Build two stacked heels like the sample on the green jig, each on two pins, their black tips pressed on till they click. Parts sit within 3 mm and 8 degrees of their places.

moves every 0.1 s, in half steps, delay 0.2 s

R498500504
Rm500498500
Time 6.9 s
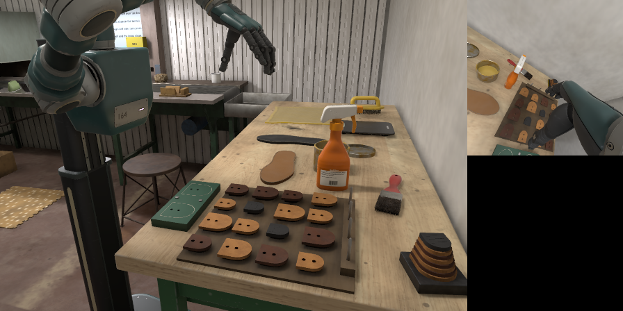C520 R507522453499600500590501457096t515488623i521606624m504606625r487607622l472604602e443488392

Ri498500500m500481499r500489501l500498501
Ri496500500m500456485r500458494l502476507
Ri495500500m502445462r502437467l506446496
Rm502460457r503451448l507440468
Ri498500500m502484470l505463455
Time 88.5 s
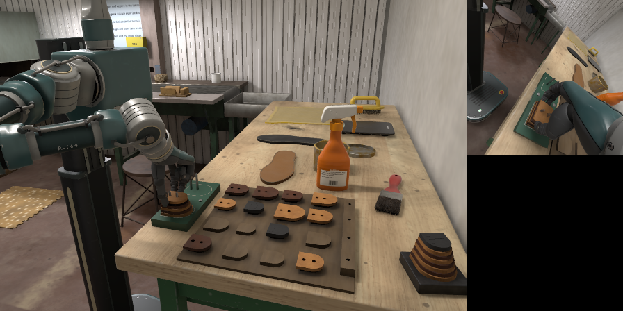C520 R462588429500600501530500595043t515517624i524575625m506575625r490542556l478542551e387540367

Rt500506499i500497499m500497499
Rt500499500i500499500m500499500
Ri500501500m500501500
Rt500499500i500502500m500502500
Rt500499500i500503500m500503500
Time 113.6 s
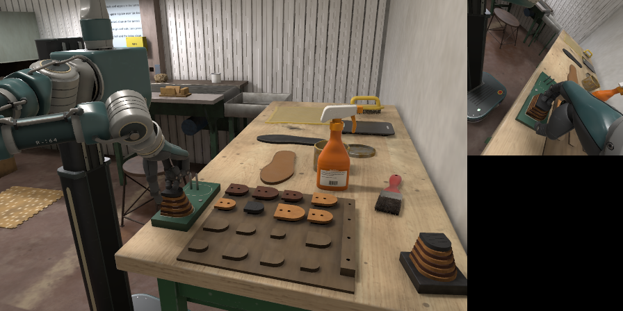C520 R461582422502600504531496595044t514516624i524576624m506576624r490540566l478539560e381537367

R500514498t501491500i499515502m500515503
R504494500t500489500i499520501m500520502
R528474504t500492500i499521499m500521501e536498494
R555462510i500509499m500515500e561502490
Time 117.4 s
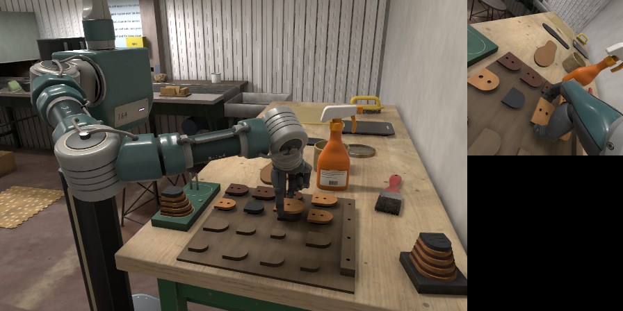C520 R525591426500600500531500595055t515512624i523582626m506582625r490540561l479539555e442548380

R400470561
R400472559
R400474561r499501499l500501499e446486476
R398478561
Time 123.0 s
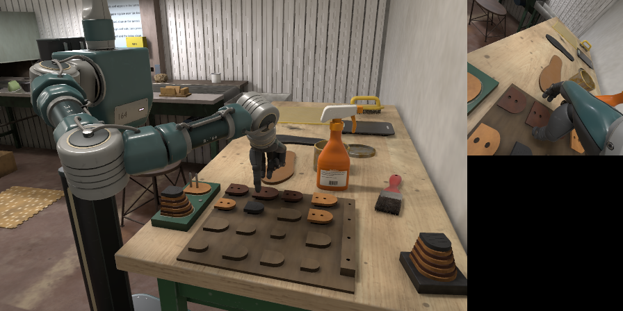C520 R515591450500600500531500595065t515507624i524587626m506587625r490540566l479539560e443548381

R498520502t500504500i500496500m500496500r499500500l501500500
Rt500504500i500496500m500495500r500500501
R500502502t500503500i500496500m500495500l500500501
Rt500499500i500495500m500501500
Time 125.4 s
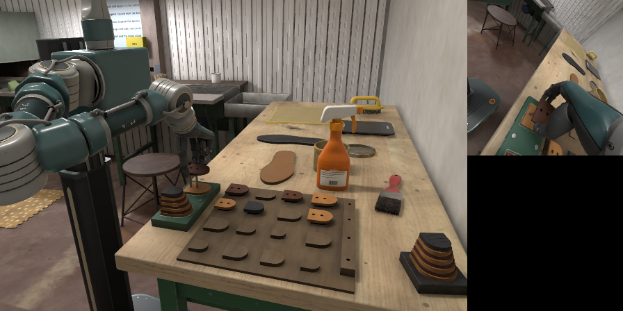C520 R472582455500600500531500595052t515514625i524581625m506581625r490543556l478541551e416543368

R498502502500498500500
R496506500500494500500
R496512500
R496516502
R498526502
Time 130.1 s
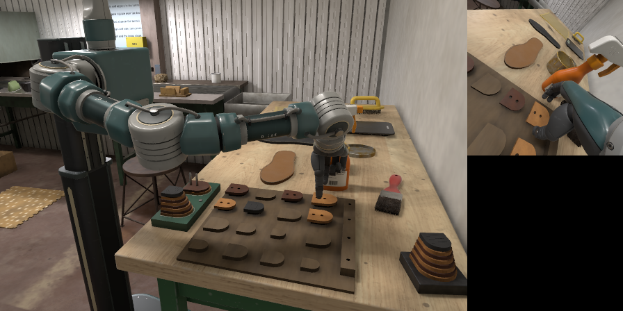C520 R549590439500600500530500596062t515508625i524585625m507586625r490540566l479539560e465545401

hold
R498514504500502500500e502500502
R498528506t500502500i500498500m500498500
R498536504t500503500r500500499l500500499
R498532504t500501500m500498500r500500499l501500500
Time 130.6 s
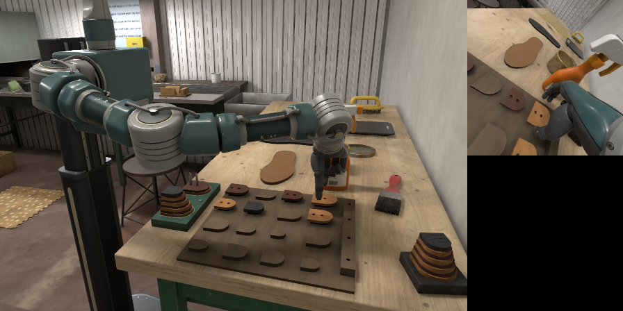C520 R549591439500600500530500595062t515508625i524585625m507586625r490540566l479539560e465545401

R498520502t500504500i500495500m500495500r499500500
R498508504m500495500r500500501
Rt500504500i500495500m500495500
Rt500504500i500497500m500497500
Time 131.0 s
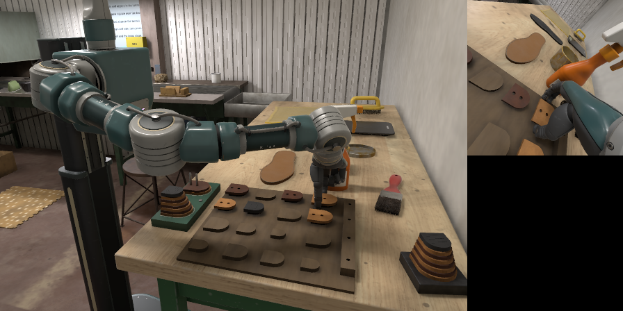C520 R549597439500600500531500595055t515511625i524581625m506581625r490540566l479539560e465548401

Rt500503500i500499500m500499500r500500499
Rt501507499i500497500m500497499r500500497l500500498
Rt501512499i500495500m500495499l500500497
R498488502r500500497
R496468502t500512499i499493499m500493499r500500497l501500497
R476454508r500500497
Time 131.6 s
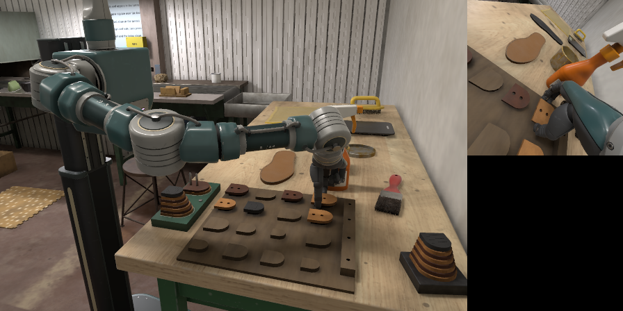C520 R549597439500600500531500595050t515514624i524579626m507579625r490540564l479539558e465548401

R445454514r500500497l501501498
R415464520r500500497l500500498e441496434
R399474523e433498432
R394480525r500501497l500500498e432500439
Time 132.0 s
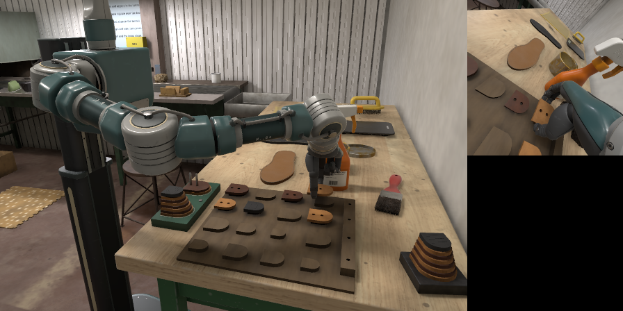C520 R545590440500600500530500595049t515514625i523578625m507578625r490540561l479540555e461546396

R394482527e430502445
R394482527e432498451
R392482528r499501499l500501499
R392482526
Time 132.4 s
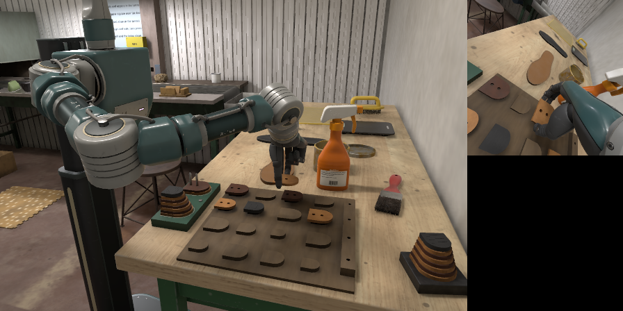C520 R524585444500600500531500595049t515514625i523578625m507578625r490541557l479540553e447545383

R394482525
R394484525i500494499r500502499l500501499
R392486528e436490470
R392492526e434488473
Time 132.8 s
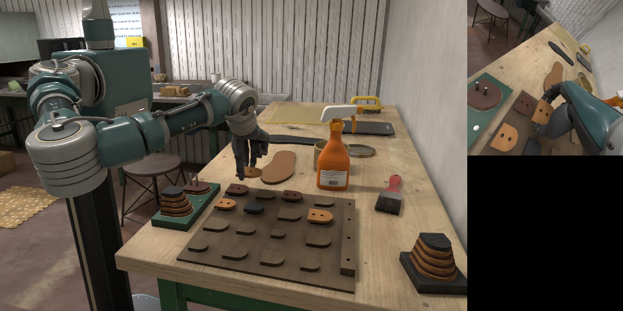C520 R503581449500600500531500595049t515514625i523578625m507578625r490541557l478541552e434544375

R394496525
R409504522
R435514517
R465516510
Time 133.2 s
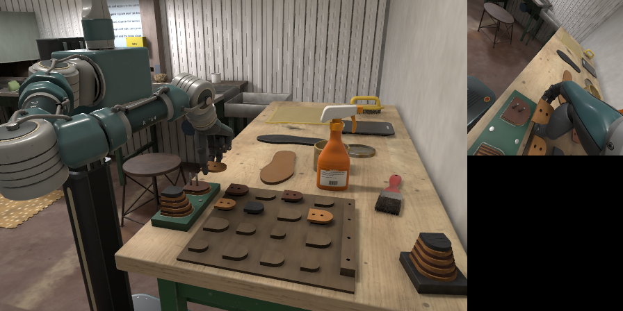C520 R481580453500600500531500595049t515514625i524578625m507578625r490543556l478542551e422542370

R486510507
hold
R498500504
hold
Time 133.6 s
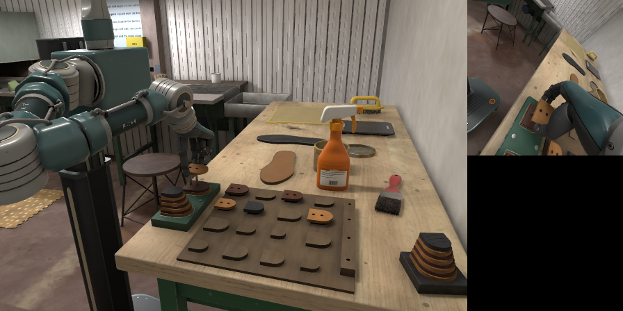C520 R472582455500600500531500595049t515514625i524578625m507578625r490543556l478542551e416543369

R498500502
R498504502500502500500t502512498
R498508500
R498512502
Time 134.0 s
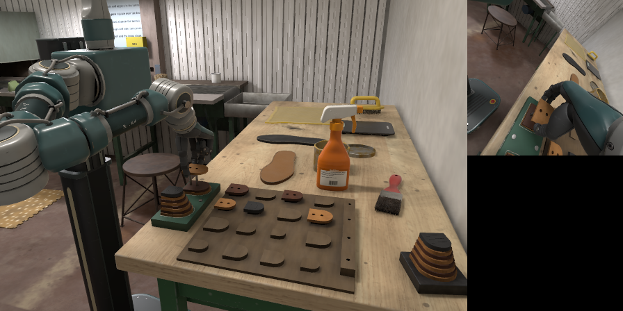C520 R471582455500600500530500595049t515514625i524578625m507578625r490543556l478542551e416543368

R498514502
R498522504
R498530502
R498534502
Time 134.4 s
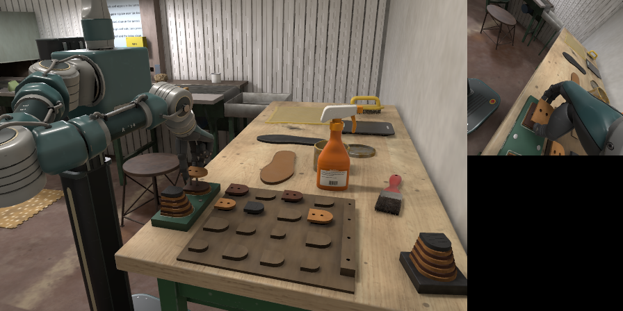C520 R471584455500600500531500595049t516513624i524578625m507578625r490543556l478542551e415544368

R500530502
R500518502t500513499
hold
R498500504
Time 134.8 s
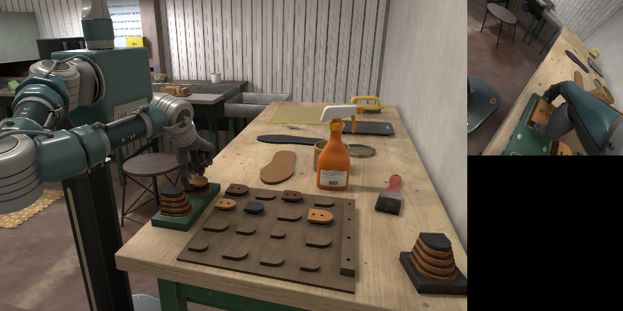C520 R471590455499600500531500595049t516513624i524578625m507578625r490543556l478542551e414547369

hold
hold
hold
Rt500510499i500495500m499495499
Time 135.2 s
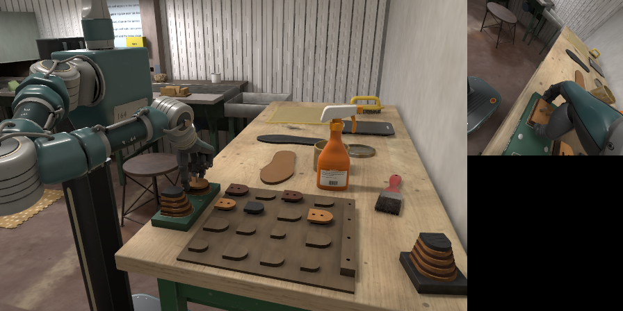C520 R471591455500600500531500595049t516513624i524578625m507578625r490543556l478542551e414548369

Rt500503500i500498500m500498500
Rt500499500i500501500m500501500
Rt500499500i500501500m500501500
Rt500499500i500502500m500502500
Rt500498500i500503500m500503500
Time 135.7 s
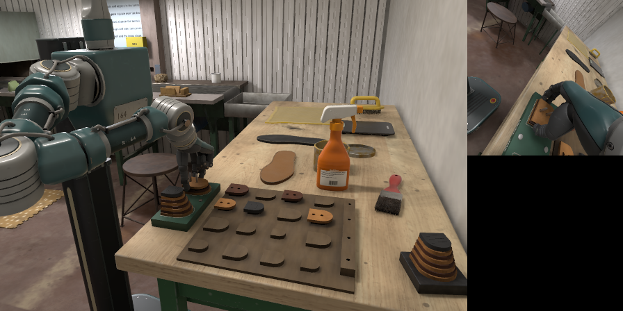C520 R471591455500600500531500595051t515512625i524579625m507578626r490543556l478542551e414548369

Rt500495500i500505500m500506500r500499501l500499501
Rt500497500r500499502
Ri500503500r500498506l501498505
Rr500499504l501499504
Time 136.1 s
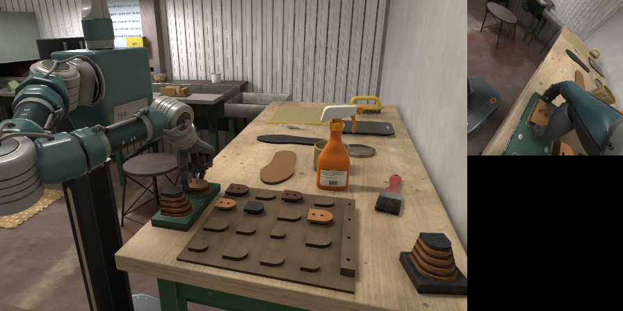C520 R471591455500600500531500595058t515510625i524582625m507582626r490543556l478541551e414548369

R500496502r500499507
R500480502l500500502
R502462502t500501500m500499500r500499504l500499504
R514448503t500506500i499497500m500497499r500500501
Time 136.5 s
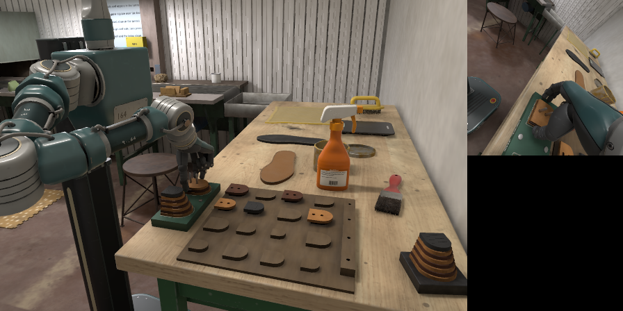C520 R471591455500600500531500595062t515508624i524585625m507585626r490541562l479540555e414548369

R536446505t500501500i500499500m500499500r500500501e534474502
R567468505
R587498506i500501500
R593526506
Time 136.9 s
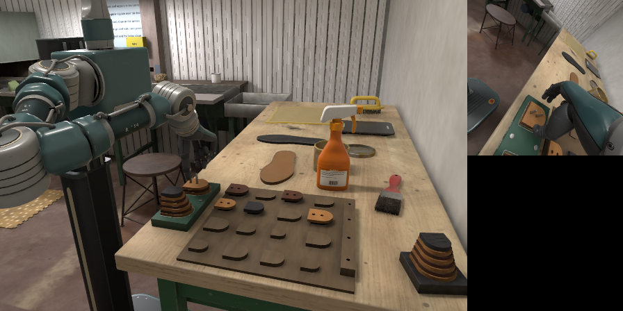C520 R474582455500600500531500595057t515511625i524583625m507583625r490540566l478539559e418544369

R584538504
R562540504500500498500
R540534503
R518520503
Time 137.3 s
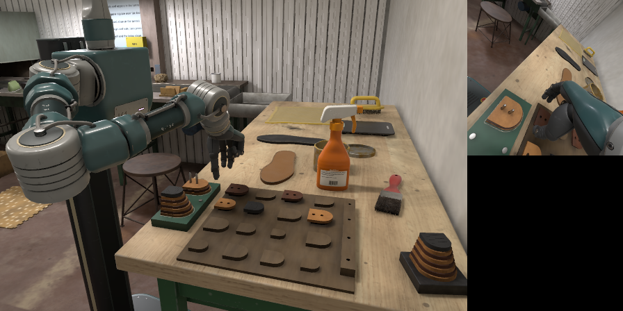C520 R492585456499600500531500595060t515509624i524584625m507584626r490540566l478539559e431546374

hold
hold
hold
R498514502
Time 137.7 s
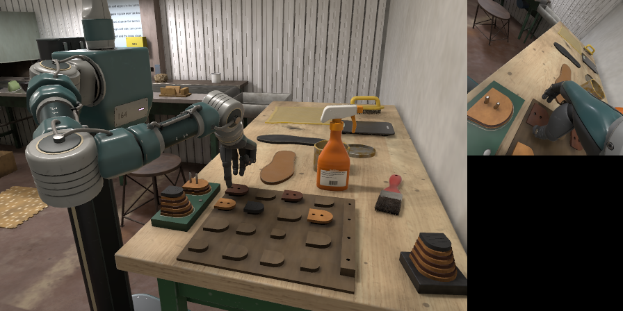C520 R498590456500600500531500595060t515509624i524584625m507584626r490540566l478539559e434549376

R496528500t500502500i500498500m500498500
R496534500t500504500m500497499r500500499
R498528500t500502500m500498500r499500500
R500520502t500505500i500495500m500495500r499500500
